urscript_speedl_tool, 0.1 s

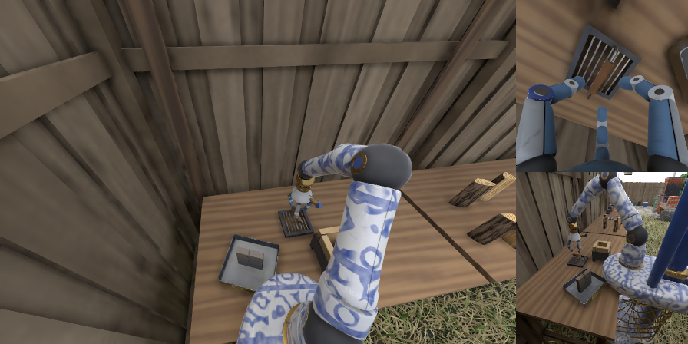R 192 683 491, 1 100 0, -99 1 -15, 58, tips 0 -37 147, 32 19 146, -32 19 146. Base. Camera 813, 0 67 74, 100 0 0

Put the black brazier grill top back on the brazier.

speedl(in_tool([-0.003, 0.001, 0.011, 0.00, 0.01, -0.03]), a=5)
rq_move(151)
set_thumb([0.000, 0.000, 0.000])
set_index([0.000, 0.000, 0.000])
set_middle([0.000, 0.000, 0.000])
set_base([0.000, 0.000, 0.00])
